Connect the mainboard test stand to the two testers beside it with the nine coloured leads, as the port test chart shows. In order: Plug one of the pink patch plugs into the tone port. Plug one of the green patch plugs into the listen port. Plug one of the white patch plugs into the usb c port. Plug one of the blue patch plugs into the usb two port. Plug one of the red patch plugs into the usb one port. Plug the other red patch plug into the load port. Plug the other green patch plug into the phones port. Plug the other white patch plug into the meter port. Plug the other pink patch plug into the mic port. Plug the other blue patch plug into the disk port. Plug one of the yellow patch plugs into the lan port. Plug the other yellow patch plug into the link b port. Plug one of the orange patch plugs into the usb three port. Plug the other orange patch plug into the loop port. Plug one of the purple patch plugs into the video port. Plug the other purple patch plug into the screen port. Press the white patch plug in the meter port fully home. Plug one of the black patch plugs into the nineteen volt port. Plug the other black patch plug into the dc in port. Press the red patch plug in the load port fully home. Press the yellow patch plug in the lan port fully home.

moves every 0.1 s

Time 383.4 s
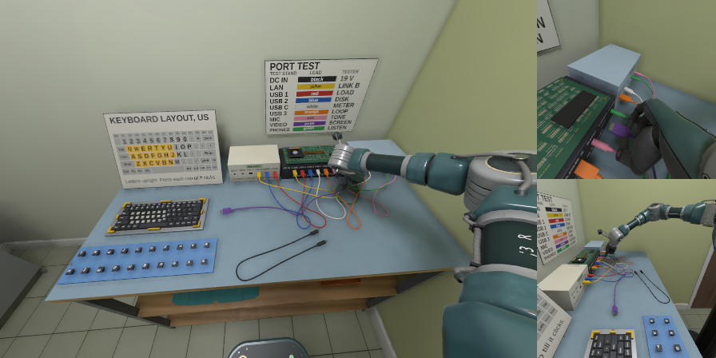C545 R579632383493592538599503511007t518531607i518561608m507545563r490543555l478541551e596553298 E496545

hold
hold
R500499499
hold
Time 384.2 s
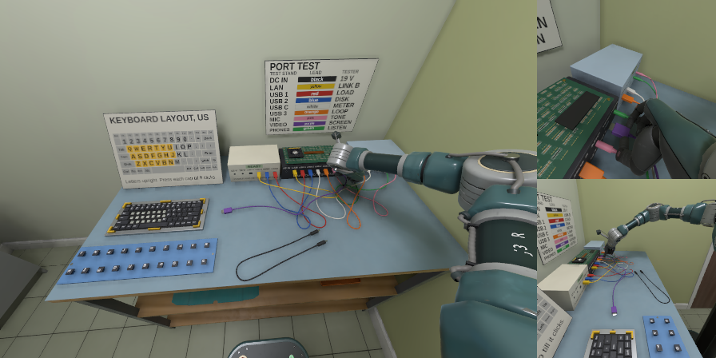C545 R579632386493592538599503510007t518531607i518561608m507545563r490543555l478541551e595553299 E496545

R499500503499502500500
R498500504499502500500
R499499504t502520488i504479487
R499499504
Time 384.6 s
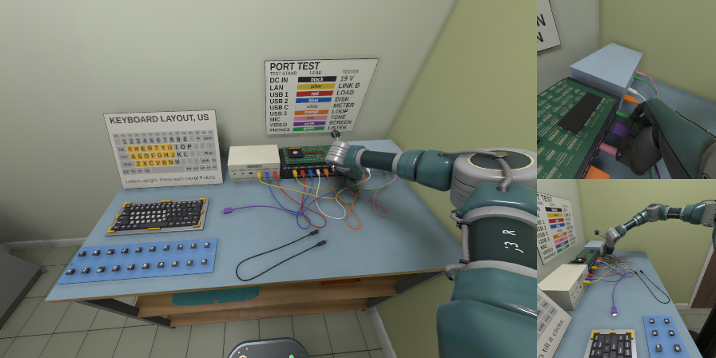C545 R579633387494593537600503508007t518531607i518561609m507545563r490543555l478541551e593553301 E496545

hold
hold
hold
R499499500500500499500
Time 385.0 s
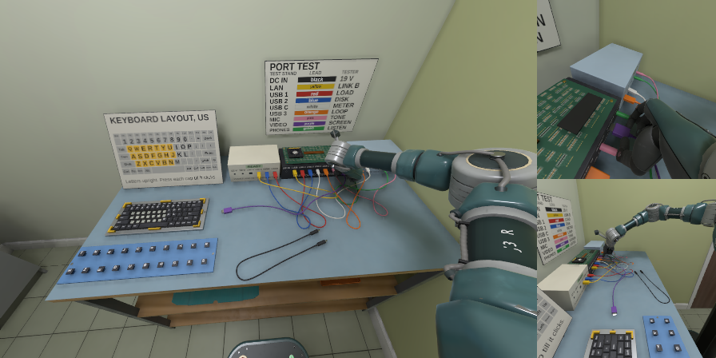C545 R579633388494593537600503508007t517531607i518561609m507545563r490543555l478541551e593554301 E496545

R498499499500501498500
R498498498499501497500
R498498498498501498500
R499498500
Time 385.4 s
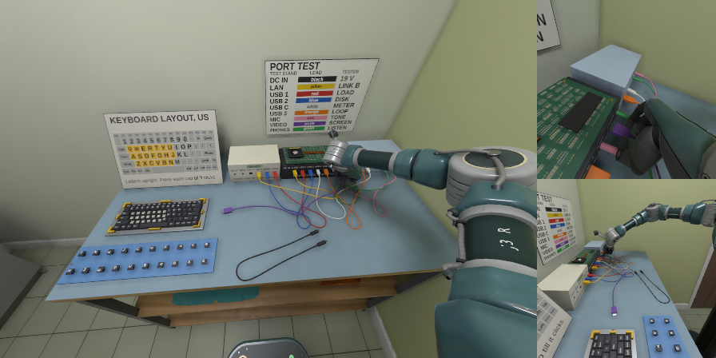C545 R579632387497594535600500507007t518531607i518561609m507545563r490543555l478541551e592553302 E496545

R499499501499501500500
R499499501499500500500
R499499501
R499499501499500500500
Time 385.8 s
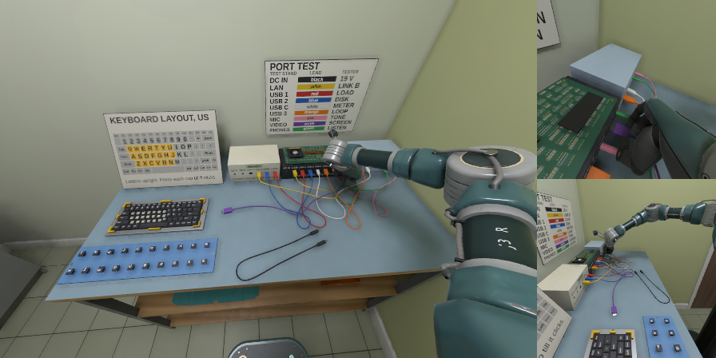C545 R579632387497594534600500507007t518531607i518561609m507545563r490543555l478541551e591554302 E496545

R499499501
R499499501499500499500
R499499501
R499499501499500500500
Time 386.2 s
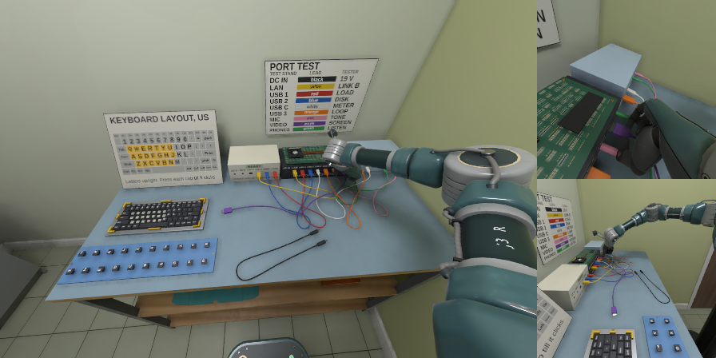C545 R579632387498594533600500506007t518531607i518561609m507545563r490543555l478541551e590554303 E496545

hold
hold
R499499501
R498499502
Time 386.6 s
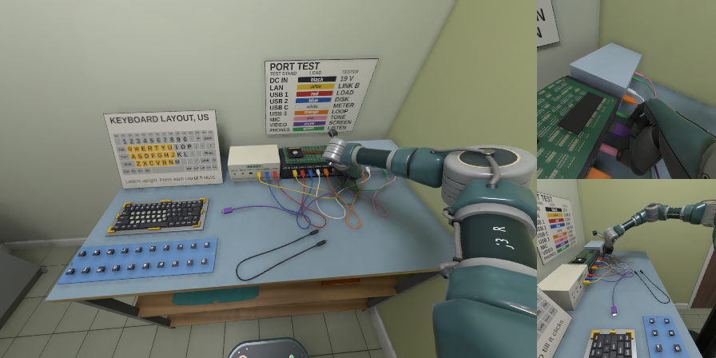C545 R579633388498595532600500506007t518531607i518561609m507545563r490543555l478541551e590554303 E496545

R498499503
R498499502501500500500
hold
hold
Rt502521488i505478486
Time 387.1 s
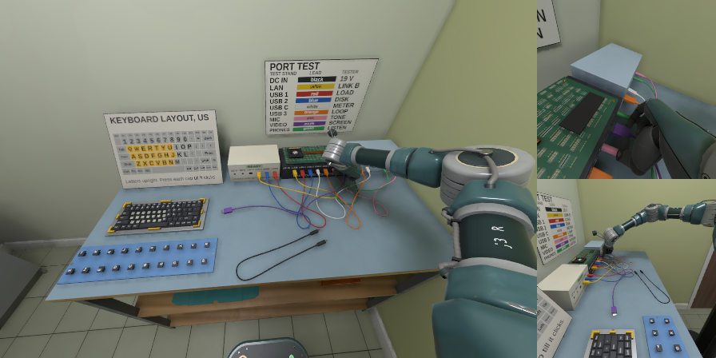C545 R579633388498594533600500506007t518531607i518561609m507545563r490543555l478541551e590554303 E496545

R499498502500501499500t502522487i505478485
R498498503500501497500
R498498503501501496500
R498498503501501502500
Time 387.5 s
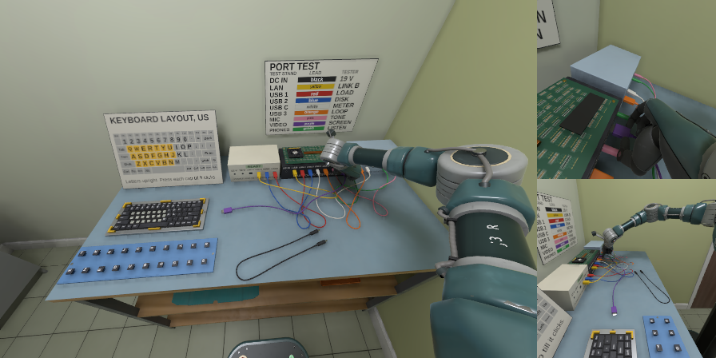C545 R579633388501595533600498505007t517531607i518562609m507545563r490543555l478541551e588554305 E496545

R498498503500501507500
R498498504500501502500
R497498504500500495500
R497499504500500496500
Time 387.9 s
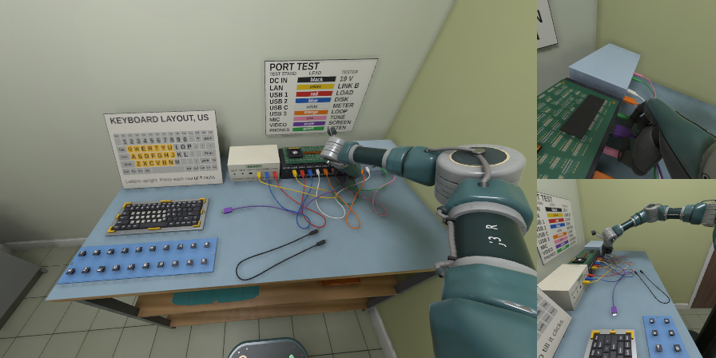C545 R579632389501595533600498503007t515532607i518562609m507545563r490543555l478541551e588554305 E496545

R497499504501500501500
R498499503501500503500
hold
R497499503
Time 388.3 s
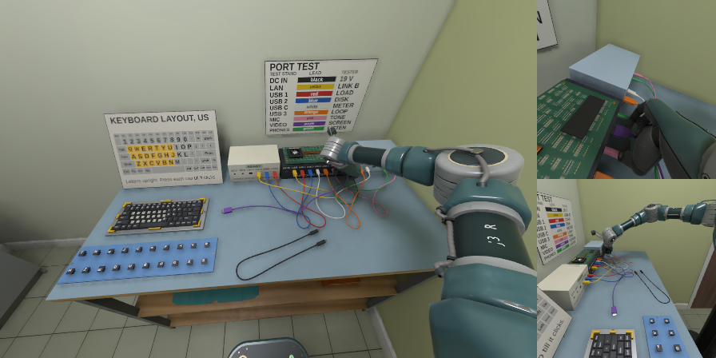C545 R579632390500594533600499502007t515532607i518562609m507545563r490543555l478541551e588554305 E496545

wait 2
R497499504
R496500504
R495500505500499498500
R495500505500500496500
R496499505500500502500
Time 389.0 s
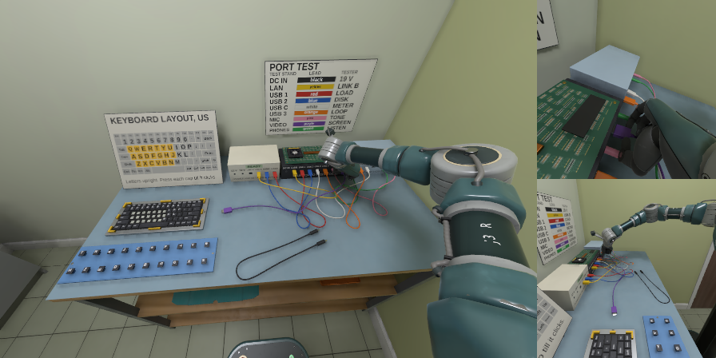C545 R579632390503594533600497502007t514532607i518562609m507545563r490543555l478541551e586555306 E496545

R496500505500500508500
R496500505501499503500
R496500505501499495500
R496500505500500498500
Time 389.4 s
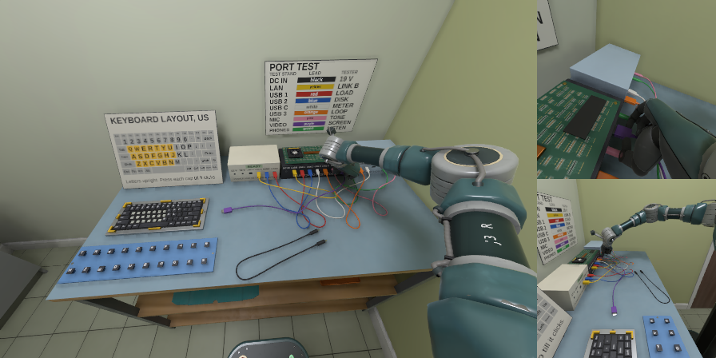C545 R578632391500594533600500501007t514532606i518562609m507545563r490543555l478541551e586555306 E496545

R497500505500500506500
R497500506501499502500t507521488
R496500506501499494500
R495500506500499496500
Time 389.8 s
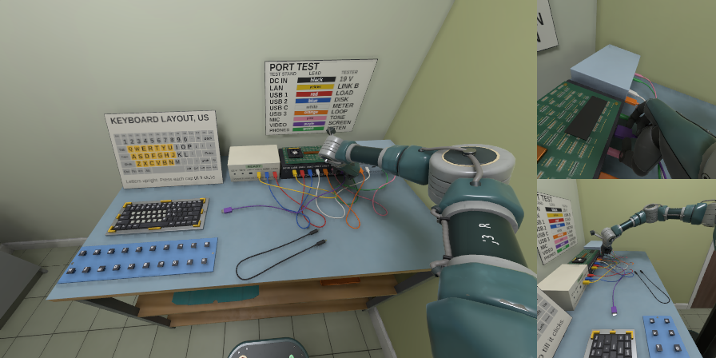C545 R579632391502594533600497501007t514532606i518562609m507545563r490543555l478541551e586555307 E496545

R496500505500499502500
R497500504500499504500
hold
hold
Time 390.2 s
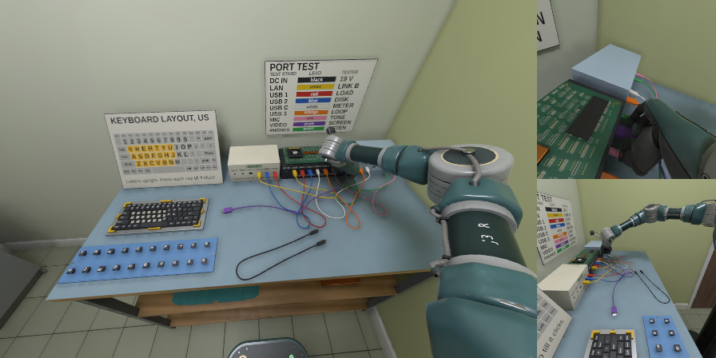C545 R578632391500594533600499501007t514532607i518562609m507545563r490543555l478541551e586555307 E496545

R496500504
R496500505501500500500
R496500505501500498500
R495500505500500497500
R495500505500500502500t508521488
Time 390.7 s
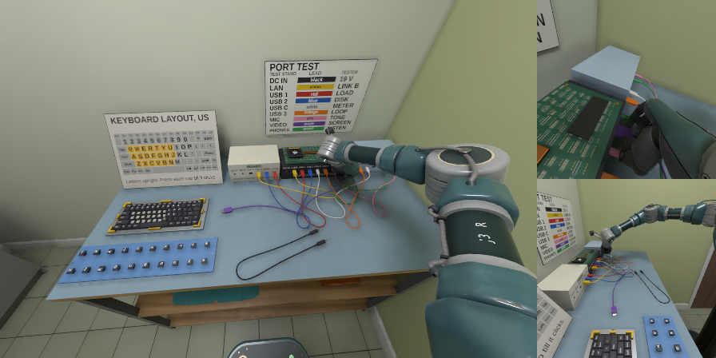C545 R578632392503594533600497500007t514532606i518562610m507545563r490543555l478541551e585555307 E496545

R496500506500500507500
R496500506501499505500
R495500506501499499500t505521487i505477484
hold
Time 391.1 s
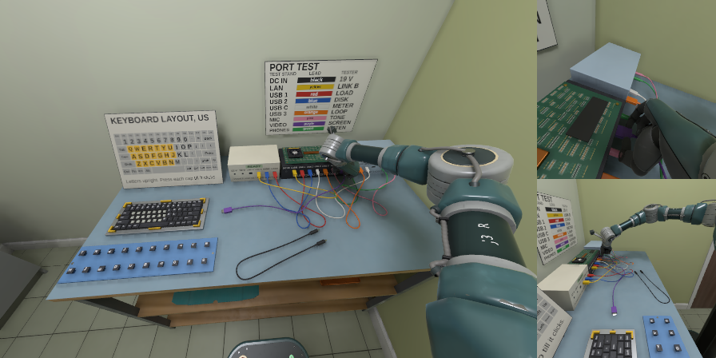C545 R578632392499594533600501500007t514532606i518562609m507545563r490543555l478541551e586556307 E496545

R495500506500499499500
hold
hold
R497500503500498501500
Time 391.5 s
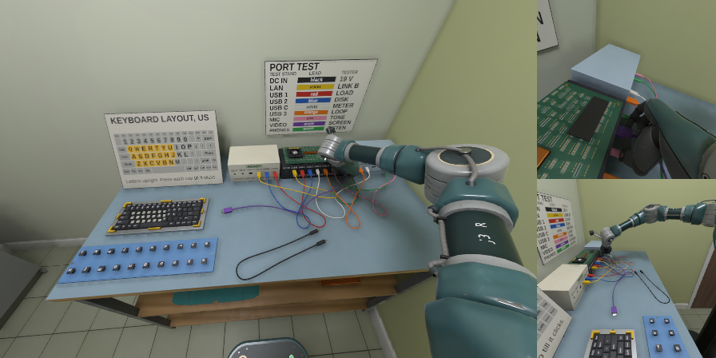C545 R578632392501594533600499500007t514532606i518562610m507545563r490543555l478541551e585556307 E496545

R498500501500497501500
R499500499501496500500
R499500497501496500500
hold
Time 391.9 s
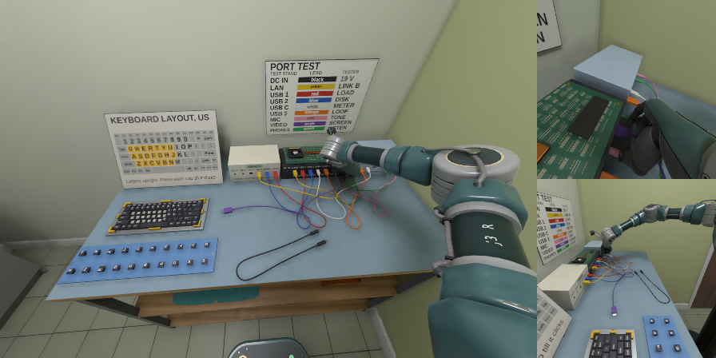C545 R579632391499594533600500503007t515532606i518562610m507545563r490543555l478541551e588555305 E496545

R499500498
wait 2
R498500499t502512494i502487493
R498499500t499500500i500499500
Rt500499500i500501500
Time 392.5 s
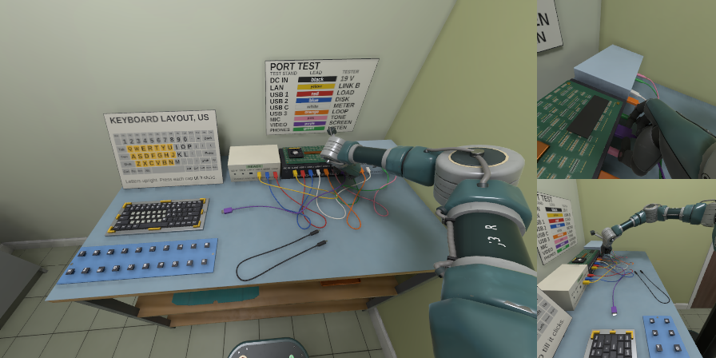C545 R579632390499594533600500504007t515532607i519562610m507545563r490543555l478541551e588555304 E496545

R498498499t500498500i500502500
R499491498t500497500i500502500
R499484495501499500500t500497500i500503500
R500479486506498500500t501496500i499505499m500499504r500498504l500500502
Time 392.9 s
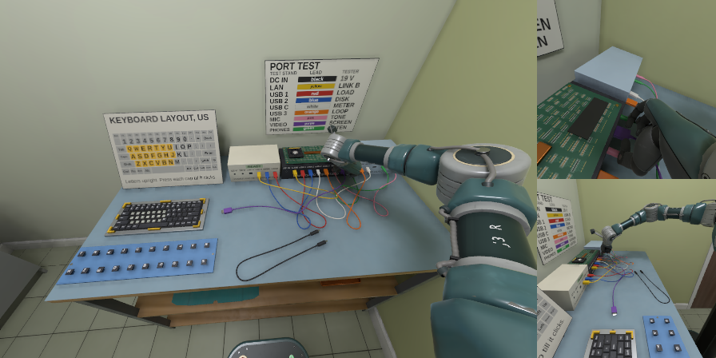C545 R578629390498594534600500505012t515529607i518565610m507545563r490543555l478541551e589553303 E496545

R502479477509498500500t502498499i499503498m500498507r500499503l500499503
R503482475510499500500t502499500m500498507r500498506l501498506e525489478
R501487480508499501500i499499499m500500506
R499493489505499501500m500500505l500500503
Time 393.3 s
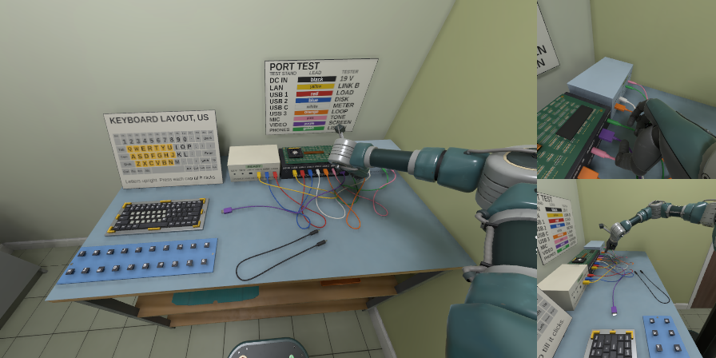C545 R579622382497589545600500507014t517526607i517568608m507543571r490541562l479539557e599549295 E496545

R499497496i500499500r500500502l500500502
Rr500500502l500500502
Rr500500502
Rr500500502
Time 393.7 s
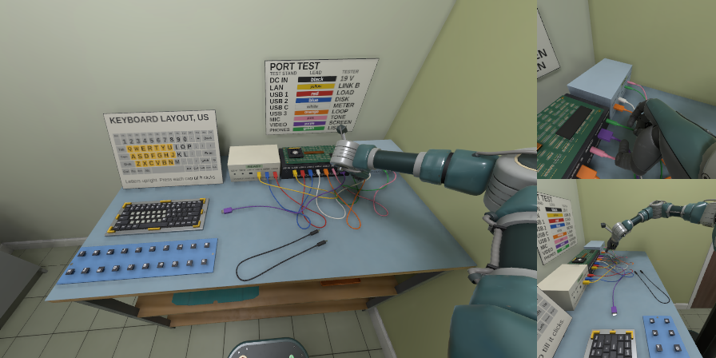C545 R579621381496588547600500508014t517527607i517567608m507543574r490541565l478539559e600548294 E496545

hold
Rr500500501
hold
R497499498500499499500t500498500i500502500
R488500496500495499500
R477500492500490500500i500502500
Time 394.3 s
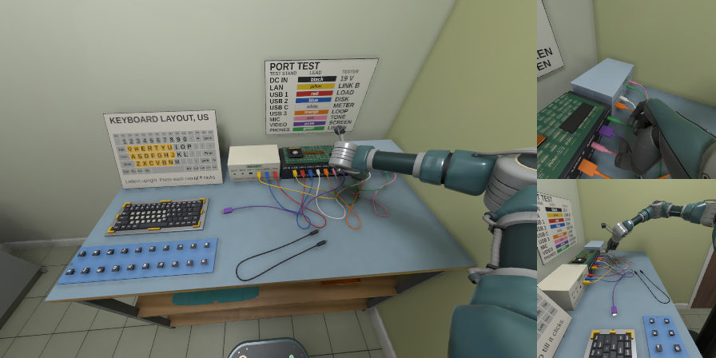C545 R578621381496588546599500510016t517525607i517568608m507543574r490541566l479540559e600548294 E496545

R462501487499483500500
R450501483499477499500
R441502481499473499500
R438502480499472500500e497498503
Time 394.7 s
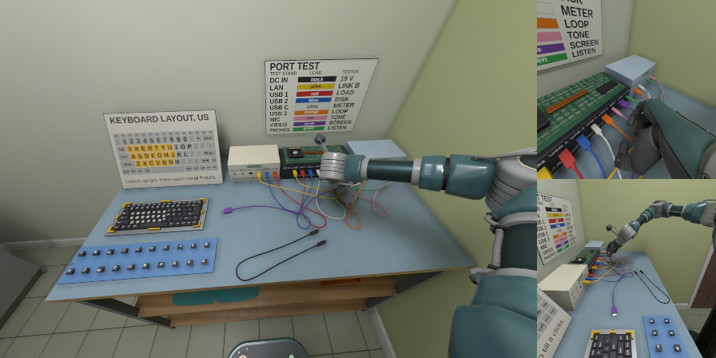C545 R555622373481589541590499544017t517525607i517569608m507543574r490541566l479540559e601548294 E496545

R437503480499471500500e493495506
R437502480499471500500
R437502480499471499500
R437502480499471499500
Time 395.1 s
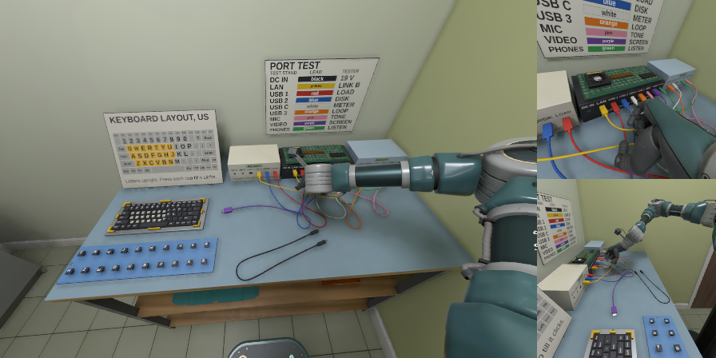C545 R529623365467590528565500576017t517525607i517569608m507543574r490541566l479540559e597546297 E496545

R436502480499471499500
R436502480499471500500e481497515
R436502480500471500500e476496517
R436502480500471499500
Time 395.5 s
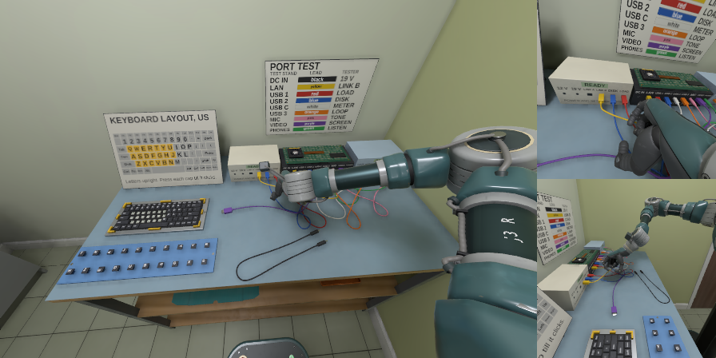C545 R503625356460591512529500596017t517525607i517569608m507543574r490541566l479540559e588546304 E496545

R436502480500471499500
R436502480500471499500
R440502481500472499500e466494516
R445503483500475500500e466493514
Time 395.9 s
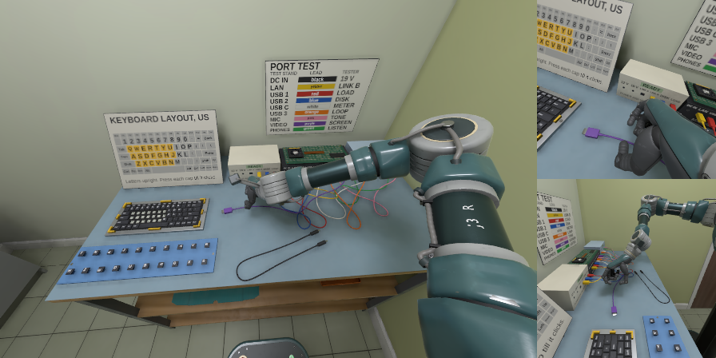C545 R478626348460592495488500599017t517525607i517569608m507543574r490541566l479540559e575545311 E496545

R463509488500483500500e475502510
R481515494500492500500e487510506
R495512498
hold
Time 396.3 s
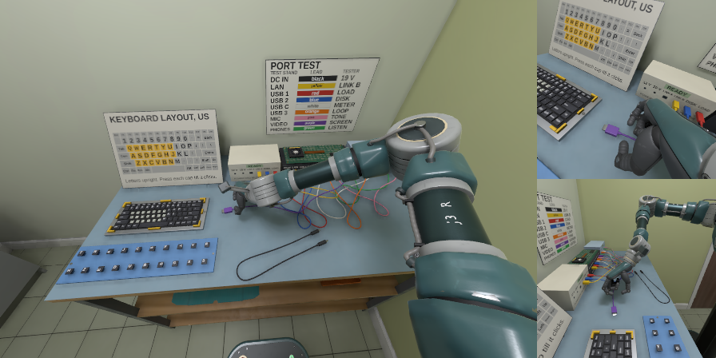C545 R470630345461592490477501597017t517525607i517569608m507543574r490541566l479540559e567546314 E496545

R499499499
R499500499500500500500
R499500499
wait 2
R495505501t500501500i500499500
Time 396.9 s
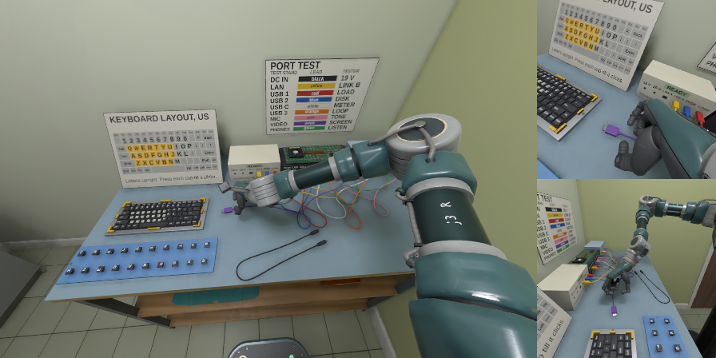C545 R470630345461591490477501597017t517525607i517569608m507543574r490541566l479540559e567546314 E496545

R491512504
R487519506500499500500
R486522506
R488522504
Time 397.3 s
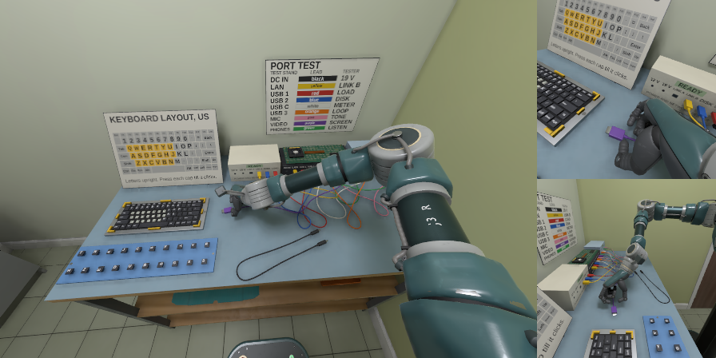C545 R465638348461591490476501597015t517526607i517568608m507543574r490541566l479540559e562552316 E496545

R492520502501500500500
R497516500
R499512499
hold
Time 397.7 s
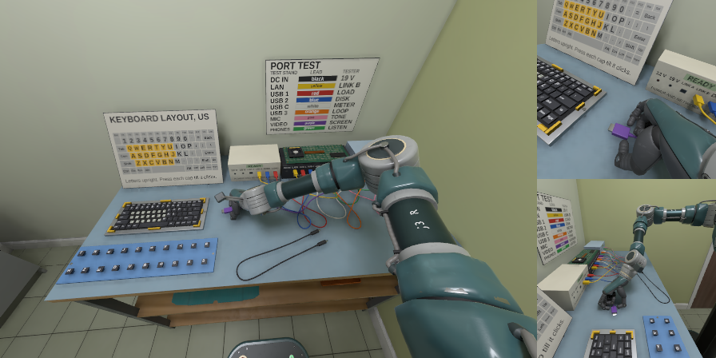C545 R464644348461591490476500597015t517526606i517568608m507543574r490541566l479540559e560558317 E496545

hold
hold
R499500499t500504500i500495500
R499498498
Ri500495500
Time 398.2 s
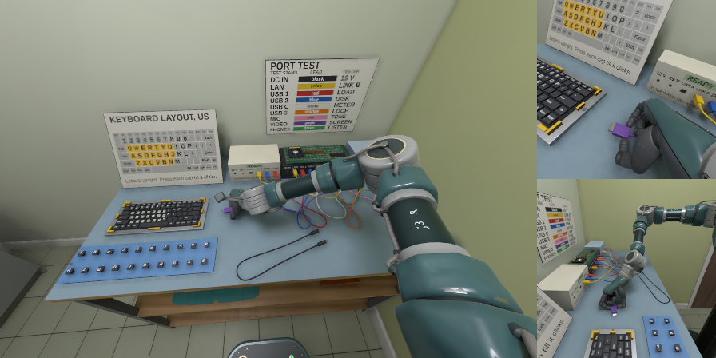C545 R464644348461592490476500597011t517528606i517565608m507543574r490541566l479540559e560558317 E496545

Rt500503500i501495500
Ri501495500
Rt500500499i500497498
R499499499t501507496i502491495m500500498r500500498l500500498
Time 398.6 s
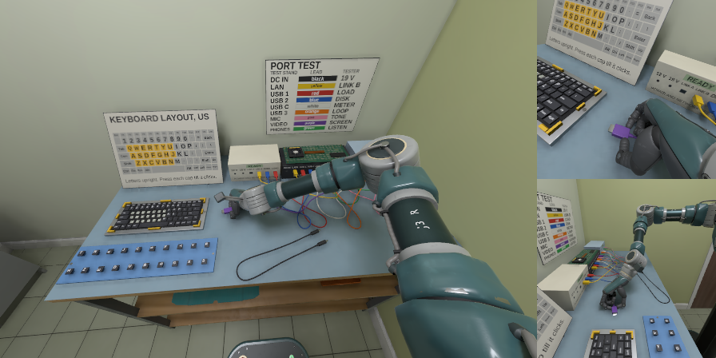C545 R464643348461592490476500597008t517529606i518561608m507543574r490541566l479540559e560558317 E496545

R499498499t502515492i503486491m500500497r500500497
R499492499t502517492i503485491m500500497l501500497
R499484499t502518491i503482489m500500497r500500497
R500472499m500500497r500500497l501501498e503476499
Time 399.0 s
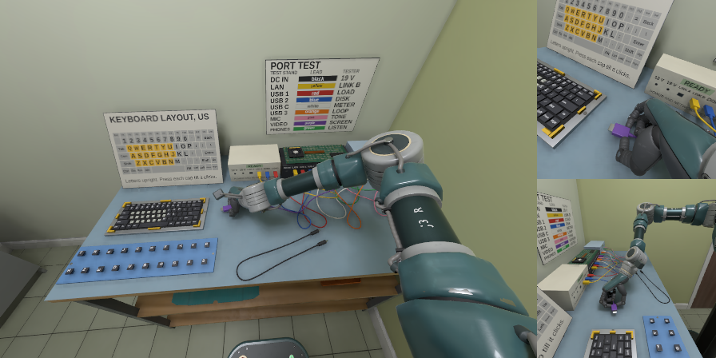C545 R464640348461592490476500597006t518531606i519561608m507543570r490540562l479540556e560556316 E496545

R503463499500501500500m500500497r500500497l500500498e504469498
R517464501500506500500m500500497r500500497l500500498e515470494
R534472503500511500500
R550485506500516500500m500500497r500501497l500501498
